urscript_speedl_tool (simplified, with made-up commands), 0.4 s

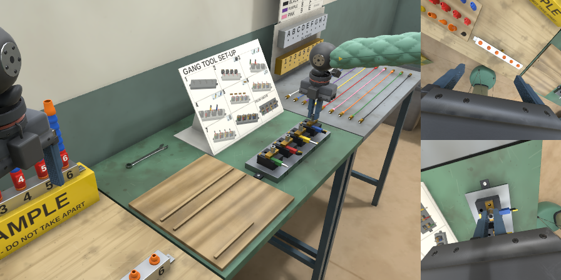R 356 610 1133, 0 100 0, 76 0 -65, 12. L -258 352 396, 0 100 0, 39 0 92, 110. Camera 1559, 0 53 85, 100 0 0

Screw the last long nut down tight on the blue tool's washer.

right: speedl(in_tool([0.002, -0.002, -0.002, 0.00, 0.00, 1.94]), a=5)
right: rq_move(234)
left: speedl(in_tool([0.000, 0.000, 0.000, 0.00, 0.00, 0.00]), a=5)
left: rq_move(0)
